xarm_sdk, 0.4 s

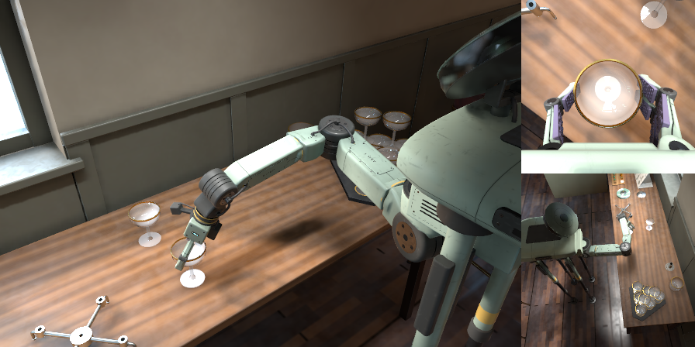R 667 353 97, 33 25 -91, 61 -79 0, 90. Base. Camera -139 703 900, 68 -50 -55, -60 -80 -1
arm.set_servo_cartesian([666.8, 353.5, 97.5, 179.8, -24.4, 38.0])
arm.set_gripper_position(634)
base.move(0.0, 0.0, 0.0)

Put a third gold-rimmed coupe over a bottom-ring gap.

arm.set_servo_cartesian([669.5, 338.4, 158.9, 179.8, -24.5, 36.3])
arm.set_gripper_position(567)
base.move(-0.1, -0.2, 0.0)
